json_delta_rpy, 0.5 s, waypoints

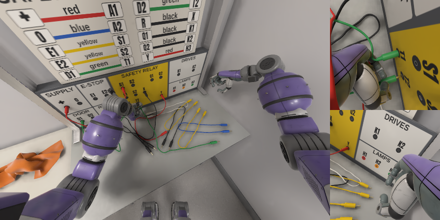R 581 -266 969, -1 25 -97, 81 57 14, 11, tips 17 28 107, 17 66 108, 6 43 74, -10 40 66. L 536 136 875, 74 -52 -43, 21 -42 88, 1, tips 16 -34 107, 19 -56 110, 7 -45 63, -10 -43 56. Base. Head 0 52. Camera 137 0 1361, 62 0 -79, 0 -100 0

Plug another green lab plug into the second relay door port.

{"right": {"position": {"x": -0.1, "y": 0.0, "z": -0.7}, "grip": 0.13, "index": {"index_x": 0.0, "index_y": -0.1, "index_z": -0.1}, "middle": {"middle_x": 0.0, "middle_y": 0.1, "middle_z": 0.2}, "ring": {"ring_x": 0.0, "ring_y": 0.4, "ring_z": -1.0}}, "left": {"rotation": {"roll": 0.1, "pitch": 0.0, "yaw": -0.3}, "grip": 0.00, "thumb": {"thumb_x": 4.1, "thumb_y": -21.8, "thumb_z": -14.0}, "index": {"index_x": 4.9, "index_y": 21.5, "index_z": -16.6}, "middle": {"middle_x": 0.0, "middle_y": 0.0, "middle_z": -0.2}, "ring": {"ring_x": 0.0, "ring_y": 0.0, "ring_z": -0.2}}, "base": {"forward": 0.1, "left": 0.0, "turn_left": 0.0}}
